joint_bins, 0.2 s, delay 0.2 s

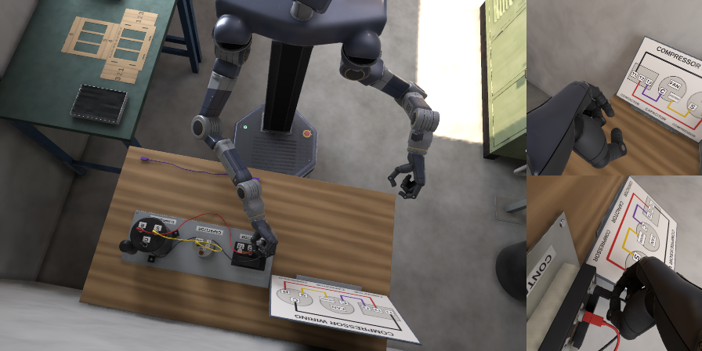R joints 16 49 -58 65 14 -26 -46, 734 -45 86, 88 -25 -41, 29 96 4, 0, tips 17 42 105, 19 51 107, 7 45 63, -10 43 56, -22 42 51. L joints 84 60 -53 112 64 -73 68, 501 362 264, 51 -57 -64, -75 -67 1, 9, tips 17 -29 107, 18 -64 107, 7 -43 74, -10 -40 66, -21 -39 59. Torso joints 541. Base. Camera 869 -81 1360, -32 2 -95, -9 99 5

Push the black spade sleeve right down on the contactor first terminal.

128 128 128 129 127 127 128 1 128 128 128 128 128 128 128 128 128 128 128 128 128 128 128 128 128 128 128 128 128 128 25 128 128 128 128 128 128 128 128 128 128 128 128 128 128 128 128 128 128 128
